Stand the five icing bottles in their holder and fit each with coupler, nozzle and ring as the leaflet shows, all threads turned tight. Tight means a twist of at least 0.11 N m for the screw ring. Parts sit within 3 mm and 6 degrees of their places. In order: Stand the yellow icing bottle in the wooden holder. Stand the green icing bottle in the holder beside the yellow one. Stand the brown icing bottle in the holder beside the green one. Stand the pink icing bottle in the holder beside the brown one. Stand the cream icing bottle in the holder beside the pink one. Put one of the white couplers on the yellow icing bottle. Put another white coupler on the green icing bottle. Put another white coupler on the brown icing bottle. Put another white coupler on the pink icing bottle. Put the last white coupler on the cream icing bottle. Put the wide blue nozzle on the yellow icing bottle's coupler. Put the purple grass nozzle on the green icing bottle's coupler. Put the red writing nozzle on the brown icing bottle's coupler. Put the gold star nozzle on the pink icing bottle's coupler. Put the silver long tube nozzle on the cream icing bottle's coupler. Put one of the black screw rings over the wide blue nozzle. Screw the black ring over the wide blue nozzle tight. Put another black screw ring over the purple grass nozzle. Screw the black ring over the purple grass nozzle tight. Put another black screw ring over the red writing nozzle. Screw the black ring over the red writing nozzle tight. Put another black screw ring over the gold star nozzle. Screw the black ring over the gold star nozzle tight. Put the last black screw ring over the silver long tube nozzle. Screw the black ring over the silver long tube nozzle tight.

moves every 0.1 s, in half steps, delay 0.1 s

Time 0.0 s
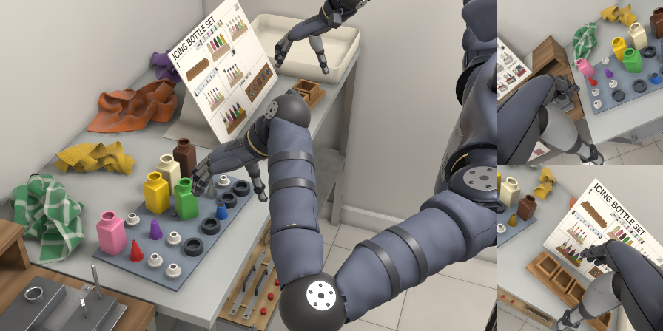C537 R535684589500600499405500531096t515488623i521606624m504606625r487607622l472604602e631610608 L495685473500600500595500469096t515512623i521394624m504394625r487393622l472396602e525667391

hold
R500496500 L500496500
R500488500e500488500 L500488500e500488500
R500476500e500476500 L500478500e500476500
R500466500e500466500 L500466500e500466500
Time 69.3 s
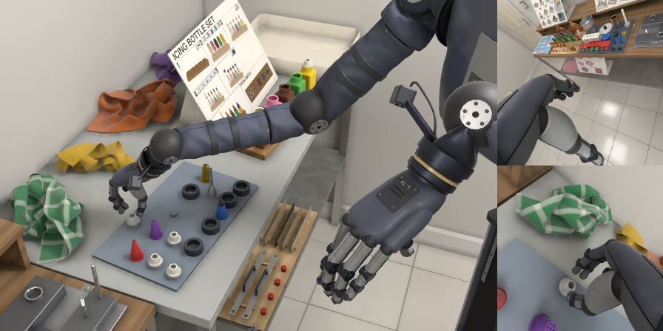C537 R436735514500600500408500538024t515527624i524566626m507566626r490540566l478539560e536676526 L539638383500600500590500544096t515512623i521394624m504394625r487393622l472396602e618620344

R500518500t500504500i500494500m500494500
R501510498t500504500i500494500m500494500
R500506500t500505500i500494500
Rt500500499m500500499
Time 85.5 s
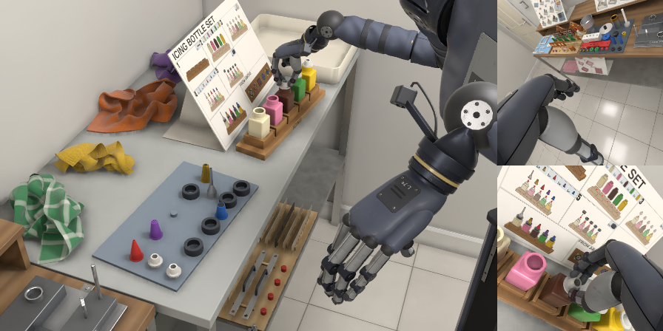C537 R527714622496600505413493549013t515530624i525560626m506557625r490543556l478542551e623669576 L539638382500600500590500544096t515512623i521394624m504394625r487393622l472396602e618620344

Rt500487500i501514499m500513500r500498503l501498502
Rt500487500i500515499m500513500r500499503l501497503
R501500503i499511499m500513501r500498506l501498506
R500480500t500501500i499502500m500505500r500499504l500499505
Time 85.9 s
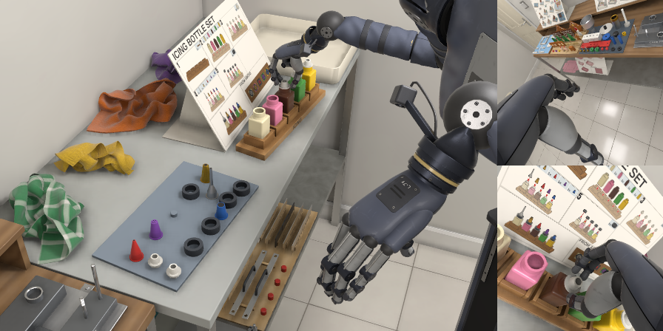C537 R527714622496600505413494549038t515519624i525573625m506570625r490542559l479539553e623669576 L539638383500600500590500544096t515512623i521394624m504394625r487393622l472396602e618620344

R499456497t500504500i499497500m500500501
R494432487m500498500r500500502l500500503
R487418475t500503500r500500502
R479420461500496500500r500500502
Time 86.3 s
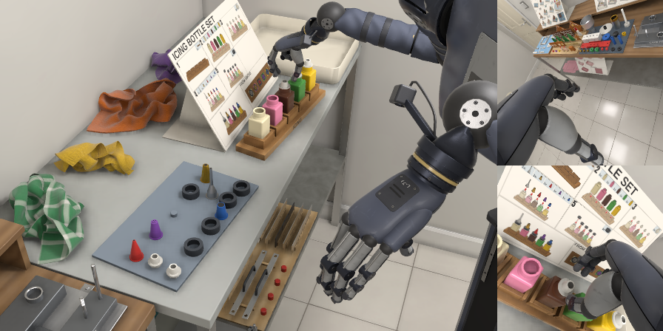C537 R526703621496600505413494549036t515521624i524572625m506572625r490541563l479539558e623665579 L539637383500600500590500544096t515512623i521394624m504394625r487393622l472396602e618620344

R472434447498494499500r500500502
R462454432498490499500
R456472419498488499500
R452490411498488499500r500499501
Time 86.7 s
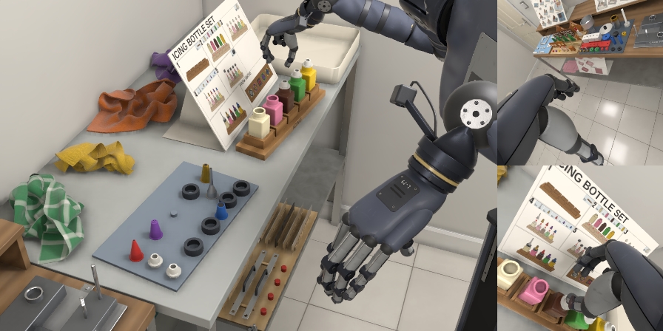C537 R519691608496600505411494544034t515522624i524571625m506572625r490541565l479539559e618665582 L539637383500600500590500544096t515512623i521394624m504394625r487393622l472396602e618620344

R451504408498488499500
R452512407498486499500
R452512407498486499500
R450512406498486499500
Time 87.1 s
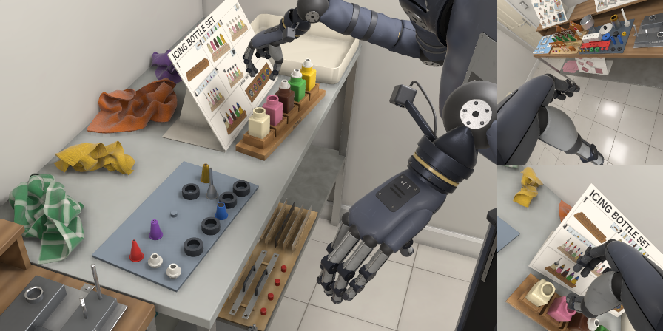C537 R508692588497600503407496535034t515522624i524571625m506572625r490540566l479539559e608668583 L539638383500600500590500544096t515512623i521394624m504394625r487393622l472396602e618620344

R450512406500484500500
R452512407500484500500
R452514407498484499500e433508501
R451514408498484499500
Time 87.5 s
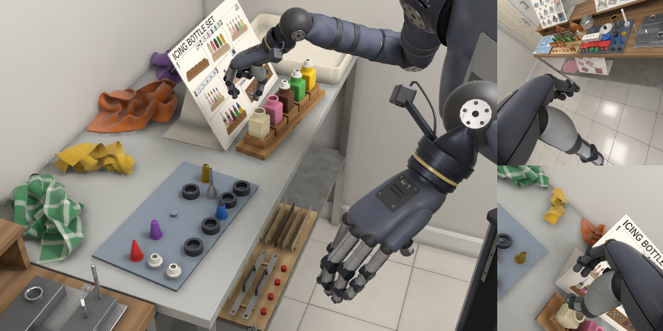C537 R498694567497600503403496525034t515522624i524571625m506572625r490540566l479539559e594671583 L539637383500600500590500544096t515512623i521394624m504394625r487393622l472396602e618620344

R451512408498484499500
R452512407498484499500
R450512406498484499500
R452512407498484499500
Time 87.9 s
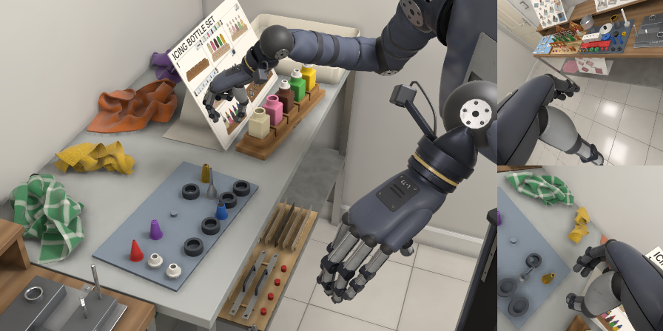C537 R487697547498600502401498513034t515522624i524571625m506572625r490540566l479539559e577673580 L539637383500600500590500544096t515512623i521394624m504394625r487393622l472396602e618620344

R452512407497484501500
R452512407497484501500
R452512407498484499500
R452512407498486499500
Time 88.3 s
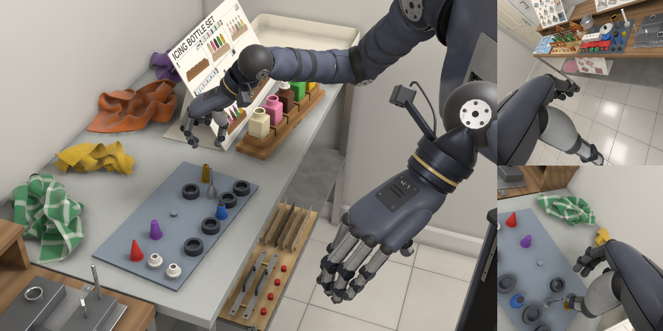C537 R476700527498600501400498501034t515522624i524571625m506572625r490540566l479539559e561676570 L539637383500600500590500544096t515512623i521394624m504394625r487393622l472396602e618620344

R452512407498486499500
R452512407498486499500
R452514407498486499500
R453524409500486500500
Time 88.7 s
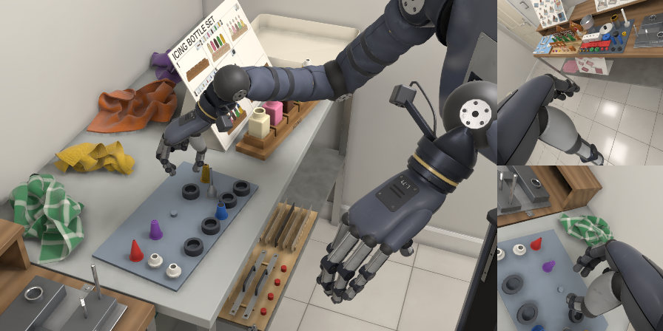C537 R465703506500600501400500490034t515522624i524571625m506572625r490540566l479539559e548678555 L539638383500600500590500544096t515512623i521394624m504394625r487393622l472396602e618620344

R455534413499488502500
R460550421497488501500
R465566431498490499500
R475582449500494500500
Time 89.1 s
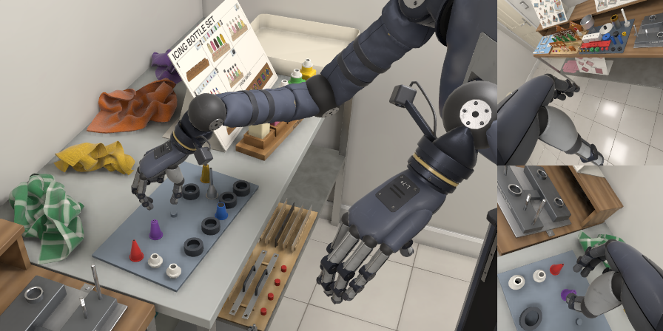C537 R456712488501600500402501481034t515522624i524571625m506572625r490540566l479539559e541678541 L539638383500600500590500544096t515512623i521394624m504394625r487393622l472396602e618620344

R483590466
R492580483
R498560496499500502500
R502536501
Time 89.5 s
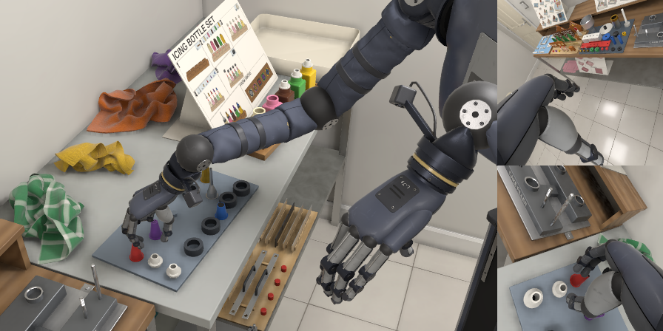C537 R452729481501600501402501479034t515522624i524571625m506572625r490540566l479539559e541680534 L539638382500600500590500544096t515512623i521394624m504394625r487393622l472396602e618620344

hold
hold
hold
R499514502t500504500i500497500m500495500
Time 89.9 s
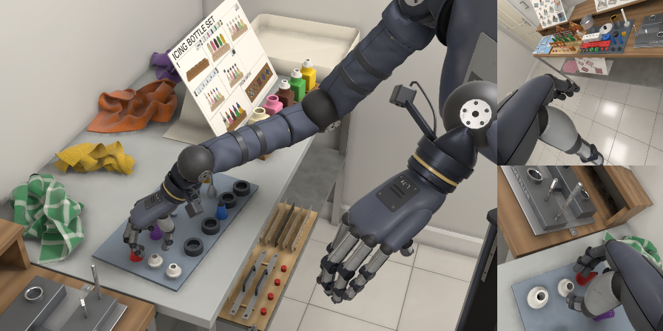C537 R452732481500600500402500479034t515522624i524571625m506572625r490540566l479539559e541680533 L539638383500600500590500544096t515512623i521394624m504394625r487393622l472396602e618620344

R501528503
R502530501t500504500i500497500
R500524500t500504500i500497500m500495500
R500518500i500497500m500495500
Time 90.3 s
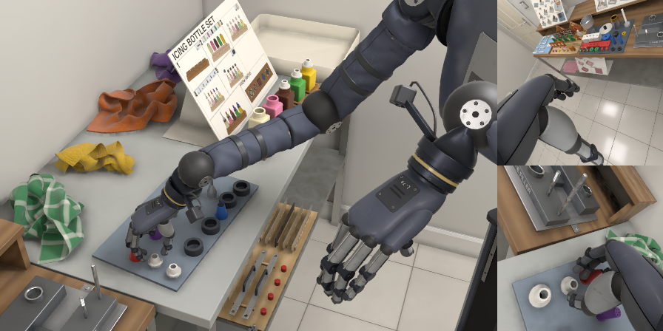C537 R452737482500600501402500479026t515526624i524568625m506567625r490540566l479539559e542680532 L539638383500600500590500544096t515512623i521394624m504394625r487393622l472396602e618620344

R500510500499500502500t500503500i500497500
R502506501t500504500i500497500m500495500
R502502501i500497500m500495500
Rt500504500i500497500m500500499
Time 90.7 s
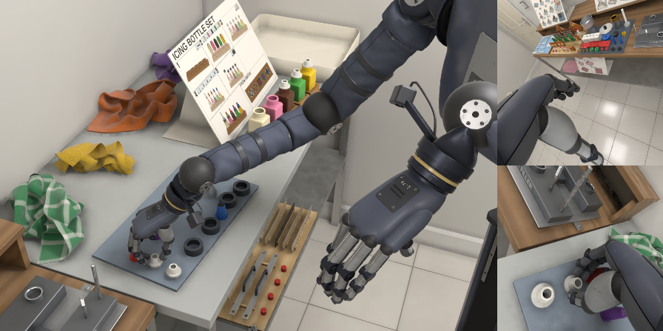C537 R452739482499600500402499479019t515530624i524565625m506562626r490540566l479539559e542681532 L539638383500600500590500544096t515512623i521394624m504394625r487393622l472396602e618620344

Rt500499500i500497500m500500499
R500498500i500497500
R502480504i500496501
R508458514
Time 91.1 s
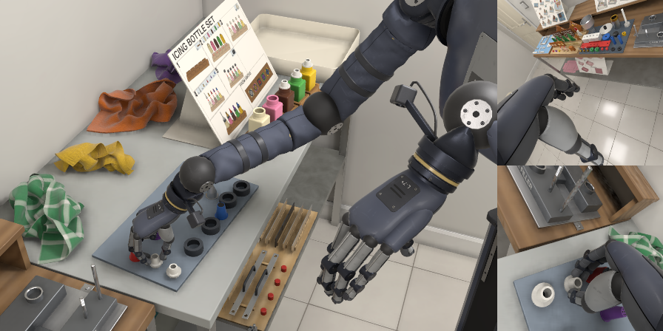C537 R452738482500600500402500479018t515529624i524561625m506563625r490540566l479539559e543681533 L539638383500600500590500544096t515512623i521394624m504394625r487393622l472396602e618620344

R520444540500504500500i500495500
R531438564500508500500i500493499
R542446580498512499500i500494500
R546458589498514499500i500495500
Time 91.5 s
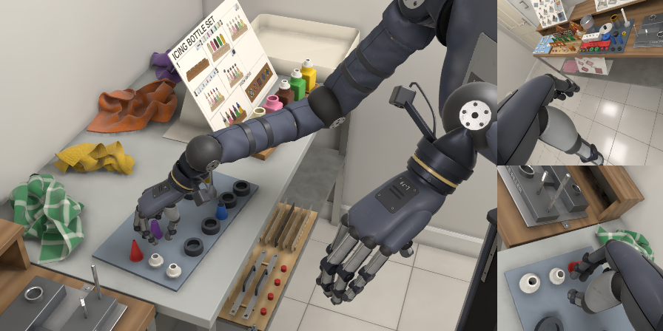C537 R457726491499600500401499483015t515529624i524555625m506562625r490540566l479539559e548682546 L539638382500600500590500544096t515512623i521394624m504394625r487393622l472396602e618620344

R548468593501516498500t500504499i500500499m500498499e543494583
R549472596501516498500t501509498i499498498m500496499r500501498l500500499e547490581
R549476596500516500500t500505500i500499500m500496500r500501500l501500500e552488575
R549478596500518500500t500503501i500498501m500497501
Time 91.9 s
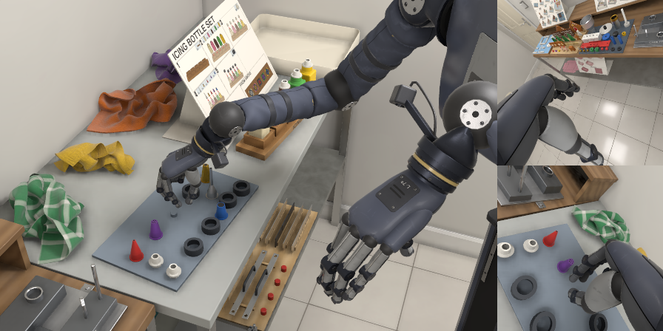C537 R468719512500600500400499494007t515534623i523552624m506560624r490540565l479539559e559680563 L539638383500600500590500544096t515512623i521394624m504394625r487393622l472396602e618620344

R549478596501518498500t499501501m500497501r500500501l500500501
R549478596501518498500t500504500m500496500
R549478596501518498500t500505500m500495500
R550478594500518500500t500505500m500495500
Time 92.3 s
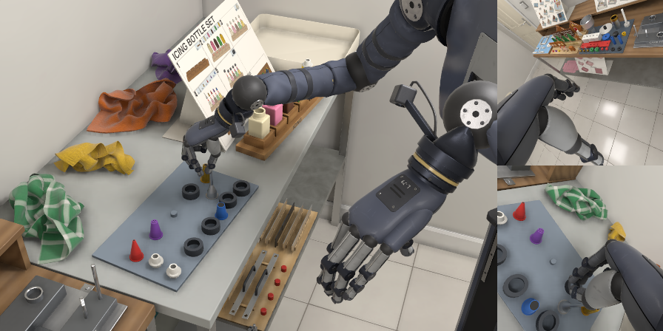C537 R479714533500600500400500508001t515537624i524550626m506556625r490541566l478539560e573676576 L539637383500600500590500544096t515512623i521394624m504394625r487393622l472396602e618620344

R550478594500520500500t500504500m500495500
R550478594501520498500t500501500m500499500
R550478594501518498500t500506498i499497499m500498499r500500499l501500499
R550478594500518500500t501510497i499495498m500496498r500500497l501500497
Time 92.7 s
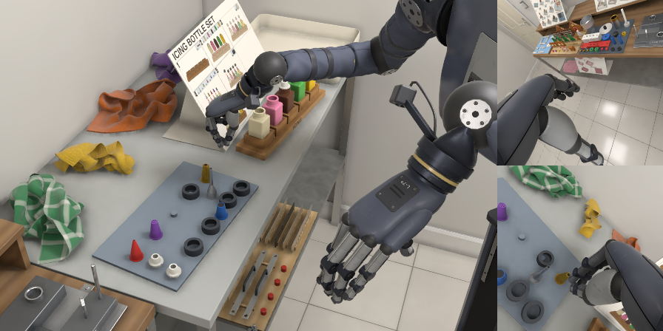C537 R490709553500600500403500522000t515540625i524551626m506552625r490541566l478539560e588670585 L539637383500600500590500544096t515512623i521394624m504394625r487393622l472396602e618620344

R549478596500518500500t501512495i499494497m499495497
R549478596501518498500t500503499i500498499m500499499r500500497l501500497
R550478594501516498500r500500497l500500497
R550480594501516498500r500500497e560472509
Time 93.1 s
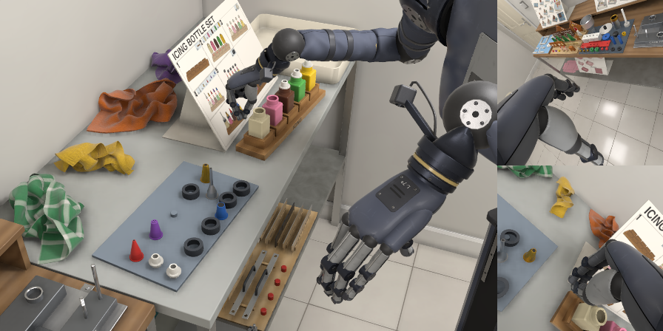C537 R501704574500600499406500535000t515542624i524550625m506551625r490540563l479539557e603665587 L539638383500600500590500544096t515512623i521394624m504394625r487393622l472396602e618620344

R549482596502516501500r500501498l500501499e557470507
R549484596502516501500
R548494593501514498500l500501500
R545508587501512498500e536510475
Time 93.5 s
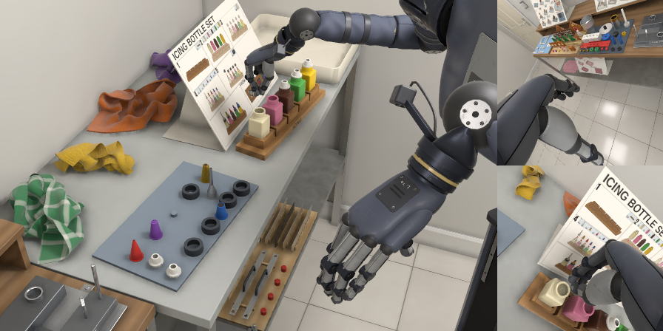C537 R512701595499600500411500546000t515542624i524550625m507551625r490541560l479540555e615660588 L539638383500600500590500544096t515512623i521394624m504394625r487393622l472396602e618620344

R532526562e523524470
R518536535500502500500
R508524514
R502508504
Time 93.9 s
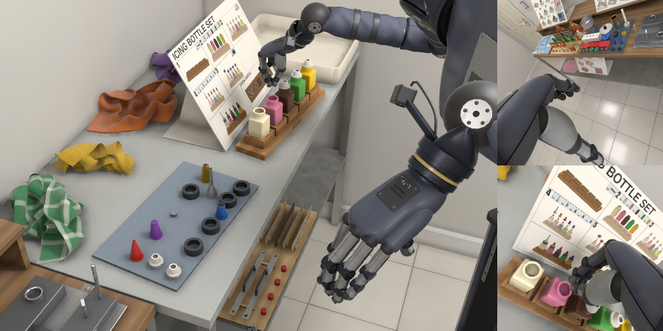C537 R518706607500600500413500549000t515542624i524550625m507551625r490541560l479540555e619663584 L539638383500600500590500544096t515512623i521394624m504394625r487393622l472396602e618620344

hold
hold
R493490484
R485484463500498500500t500498500i500504500m500504500r500500502l500500501
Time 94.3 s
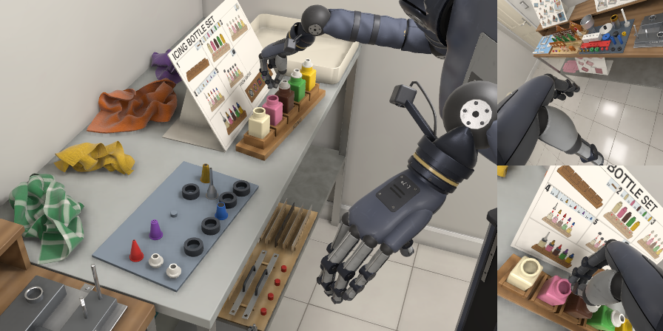C537 R517706606500600500413500550000t515542624i524550625m507551625r490541560l479540555e618663584 L539637383500600500590500544096t515512623i521394624m504394625r487393622l472396602e618620344

R473490437500496500500t500488501i500513501m500513501r500499503l500500502
R464500417500494500500t500482501i501517501m500515501r500498504l500500503
R459508406500492500500t500483501i500514500m500516501l500500502
R461514403500490500500t500490500i499511500m500510500r500500502l500500502
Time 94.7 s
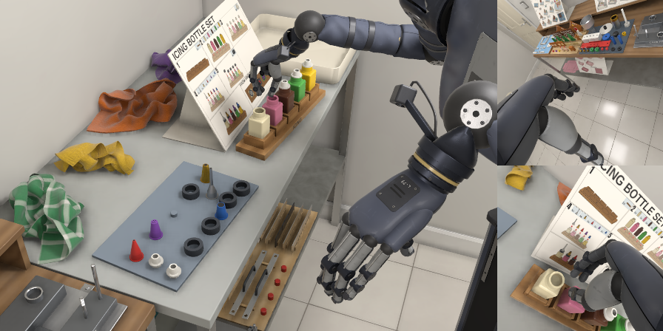C537 R510705589500600500411500546024t515527625i525565626m507566626r490539564l478540557e612668582 L539638383500600500590500544096t515512623i521394624m504394625r487393622l472396602e618620344

R461516403500490500500
R460518405500490500500r500501502l501499502
R460518405500490500500
R461518403500488500500
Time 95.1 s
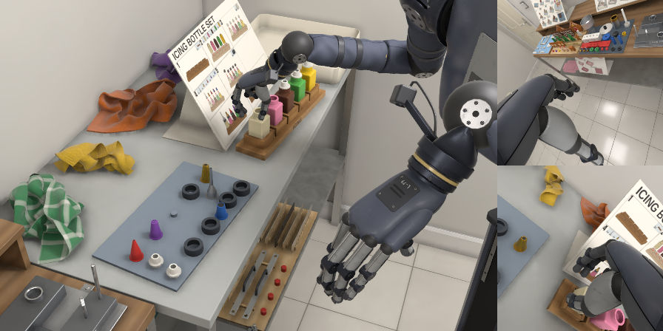C537 R502709568500600500408500539034t515523625i523571626m507571625r490540566l479539559e602674578 L539637383500600500590500544096t515512623i521394624m504394625r487393622l472396602e618620344

R461520403499488502500
R460520405497488501500e443524474
R462518406498488499500e440524472
R462518406500488500500e440526463
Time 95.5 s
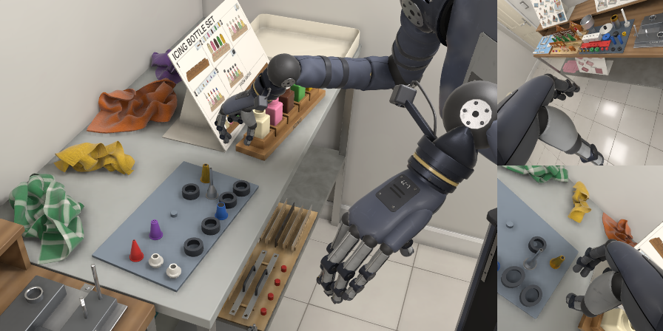C537 R493713547500600500405500530034t515523625i523571626m507571625r490540566l479539560e589680573 L539638383500600500590500544096t515512623i521394624m504394625r487393622l472396602e618620344

R461520403500488500500e443526455
R461520403500488500500e443524451
R463520404500488500500e446522447
R462518406497488501500
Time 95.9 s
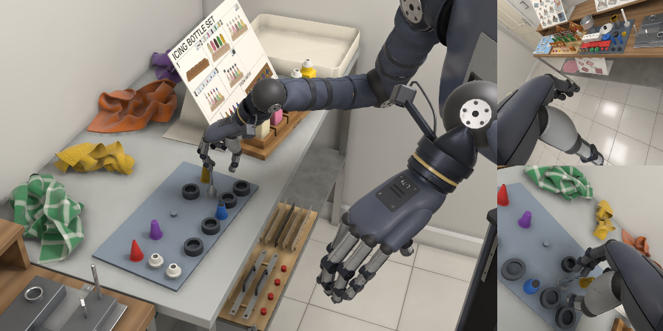C537 R485718526500600501402500522034t515523625i523571626m507571625r490540566l479539560e576686562 L539638383500600500590500544096t515512623i521394624m504394625r487393622l472396602e618620344

R460518405497488501500
R460518405500490500500
R461518403500490500500
R463518404499490502500
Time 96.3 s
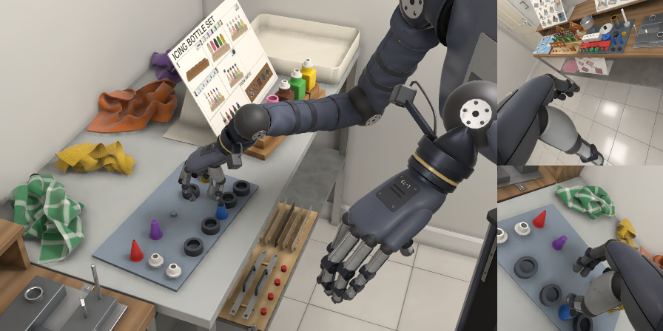C537 R476722505501600500401500513034t515523625i523571626m507571625r490540566l479539560e565688548 L539637383500600500590500544096t515512623i521394624m504394625r487393622l472396602e618620344

R463520404499490502500
R462520406499490502500
R463522409500490500500
R465524412500492500500
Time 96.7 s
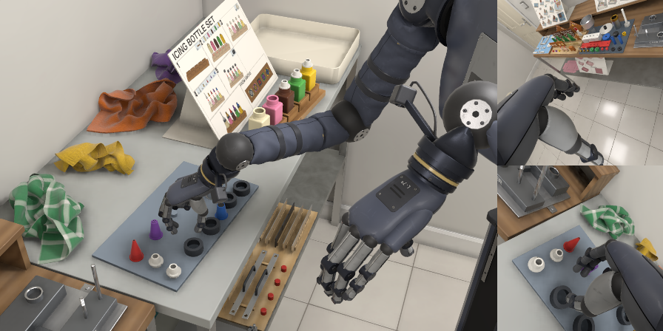C537 R467726485500600500400500506034t515523625i523571626m507571625r490540566l479539560e555688533 L539637383500600500590500544096t515512623i521394624m504394625r487393622l472396602e618620344

R472524431499494502500
R483524454
R492514479
hold
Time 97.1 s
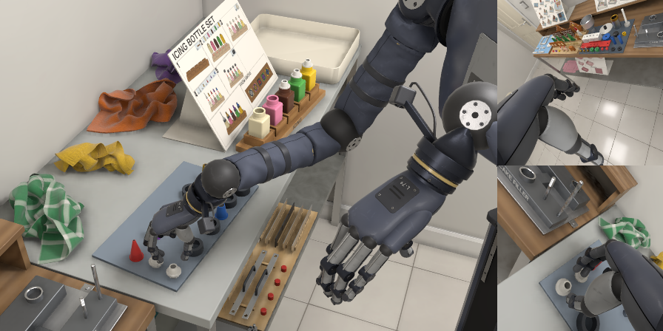C537 R463731474500600500400500503034t515523625i523571626m507571625r490540566l479539560e551686523 L539638382500600500590500544096t515512623i521394624m504394625r487393622l472396602e618620344

R501500503
hold
hold
hold
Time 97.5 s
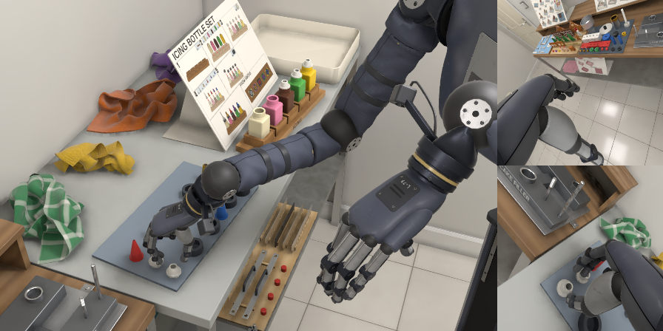C537 R463731474500600500400500503034t515523625i523571626m507571625r490540566l479539560e551686524 L539638383500600500590500544096t515512623i521394624m504394625r487393622l472396602e618620344

R500514500t500507500i500493500m500495500
R500528500e493496512
R502530501i500493500m500495500e488494516
R500526504t500505500i500493500m500495500e490494513
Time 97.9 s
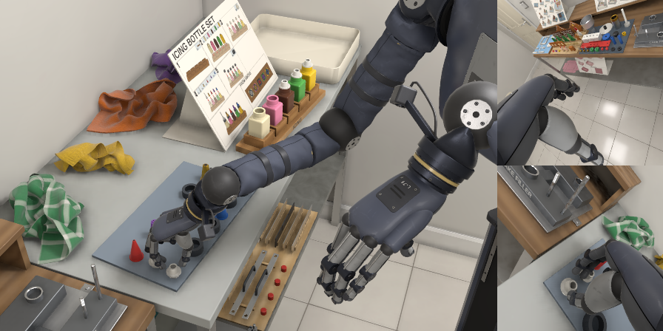C537 R463735474500600500400500503022t515529625i523565626m507567625r490540566l479539560e550686525 L539638383500600500590500544096t515512623i521394624m504394625r487393622l472396602e618620344

R500520500t500505500i500493500m500495500
R500510500500498500500t500505500i500493500m500495500
R500504500t500501500i500492499m500495500
Ri500498499m500495500
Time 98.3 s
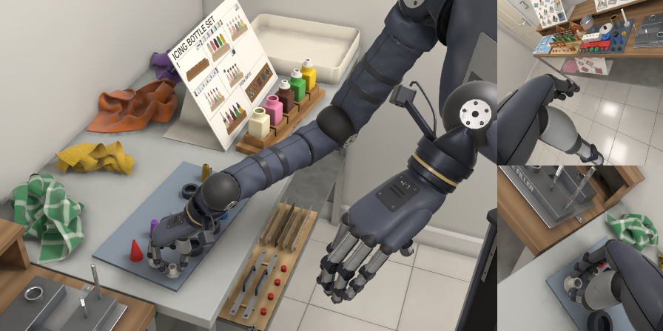C537 R463738474499600500400499503014t515532625i524559627m507561626r490540566l479539560e549685526 L539638383500600500590500544096t515512623i521394624m504394625r487393622l472396602e618620344

Rm500494500
Rm500497500
R502500504t501508498i499494499m500498499r500500499
R507486511t501512497i499492498m499497498r500500497l500500498
